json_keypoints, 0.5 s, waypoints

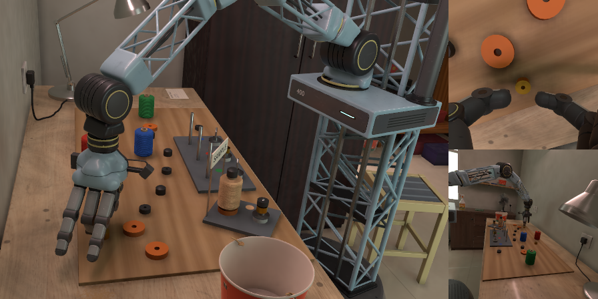R 893 182 43, 1 1 -100, 65 76 1, 32, tips 0 -29 158, 30 123 159, 0 27 160, -30 124 157. Camera 1171 1009 623, -52 -75 -41, -85 52 11
{"arm": {"points": [891.4, 181.5, 163.5, 875.7, 162.4, 43.2, 909.5, 202.1, 43.8], "thumb": [0.0, -28.7, 157.7], "index": [30.3, 122.8, 158.8], "middle": [0.0, 26.7, 160.3], "ring": [-30.3, 124.4, 156.8]}}

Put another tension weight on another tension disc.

{"arm": {"points": [889.7, 183.2, 133.9, 873.8, 164.1, 13.7, 907.5, 203.5, 14.1], "thumb": [0.0, -28.2, 158.1], "index": [30.3, 124.9, 156.7], "middle": [0.0, 26.0, 160.2], "ring": [-30.3, 124.2, 157.0]}}
